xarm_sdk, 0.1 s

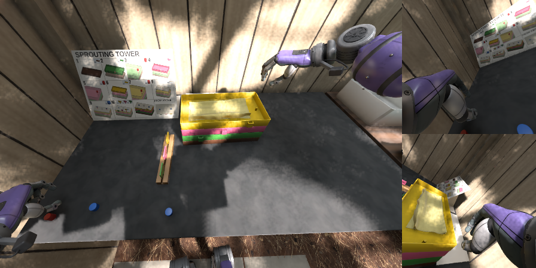R 598 -376 206, 31 21 -93, 59 72 36, 20, tips 15 29 124, 20 64 125, 4 64 125, -12 65 121. L 360 382 65, 37 2 -93, -87 -33 -36, 18, tips 15 -24 124, 15 -70 125, 6 -43 74, -10 -40 66. Base. Camera 169 -16 481, 61 -13 -78, -21 -98 0
right.set_servo_cartesian([597.7, -376.5, 205.5, 158.7, 6.0, 138.5])
right.set_gripper_position(179)
right.move_thumb(15.0, 29.0, 124.4)
right.move_index(20.5, 64.0, 125.3)
right.move_middle(3.6, 64.4, 124.8)
right.move_ring(-12.2, 64.8, 121.4)
left.set_servo_cartesian([360.1, 381.9, 65.0, -158.7, -5.8, -71.8])
left.set_gripper_position(161)
left.move_thumb(15.3, -23.6, 124.3)
left.move_index(15.0, -70.1, 125.3)
left.move_middle(6.2, -43.4, 74.3)
left.move_ring(-9.7, -40.3, 66.0)
base.move(0.0, 0.0, 0.0)

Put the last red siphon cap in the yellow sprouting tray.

right.set_servo_cartesian([596.3, -379.6, 206.7, 159.0, 6.0, 142.1])
right.set_gripper_position(182)
right.move_thumb(15.0, 29.4, 123.9)
right.move_index(20.4, 64.1, 125.3)
right.move_ring(-12.2, 65.0, 121.5)
left.set_servo_cartesian([330.2, 407.3, 57.6, -159.0, -5.7, -69.8])
left.set_gripper_position(156)
left.move_thumb(15.2, -23.8, 124.3)
left.move_index(14.8, -70.1, 125.1)
left.move_middle(6.0, -43.6, 73.8)
left.move_ring(-9.8, -40.3, 66.2)
